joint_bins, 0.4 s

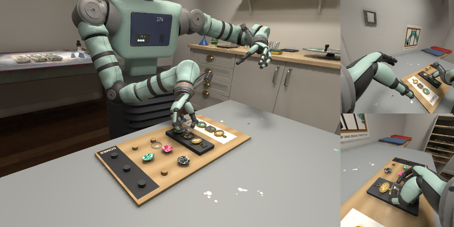R joints 34 -4 -27 97 1 -125 159, 545 -88 43, 61 11 -79, 18 -98 0, 12, tips 14 22 91, 14 55 92, 5 38 53. L joints 24 78 -15 124 95 -34 60, 480 199 205, 3 -80 -60, -99 5 -13, 81, tips 13 10 103, 18 -89 104, 3 -89 105. Torso joints 203. Camera 945 -399 316, -78 48 -40, 51 86 4

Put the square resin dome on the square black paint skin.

130 131 126 127 133 124 134 0 128 128 128 128 128 128 128 128 129 128 128 128 128 128 128 128 255 128 128 128 128 128 128 128 128 128 128
